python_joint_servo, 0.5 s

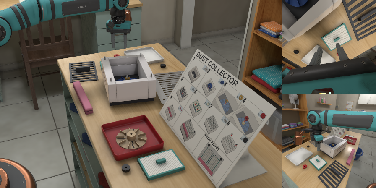R joints 10 17 75 0 87 -48, 822 -138 126, 0 -1 -100, -61 79 -1, 46. Camera -144 -1240 775, 60 59 -54, 70 -71 1
arm.servo_j([0.178, 0.301, 1.317, -0.007, 1.517, -0.830])
arm.gripper.move(0.046)

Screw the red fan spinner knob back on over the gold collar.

arm.servo_j([0.055, 0.393, 1.297, -0.001, 1.445, -1.362])
